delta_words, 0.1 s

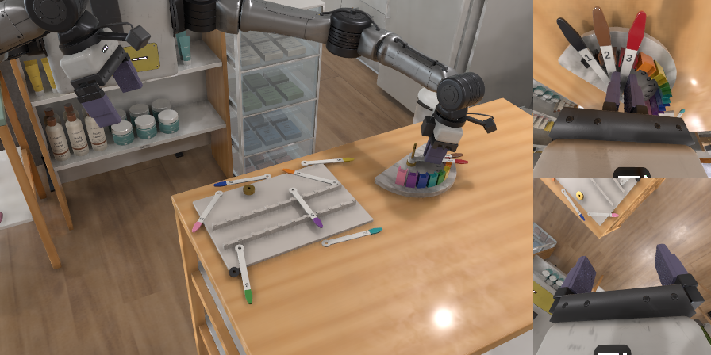R -242 432 725, 34 94 -2, -14 3 -99, 94. L 387 721 955, -13 99 2, -13 0 -99, 11. Base. Camera 768, 0 64 77, 100 0 0

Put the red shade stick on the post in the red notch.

R right 0 L down 1 tipaway 0 open 15 B500500500
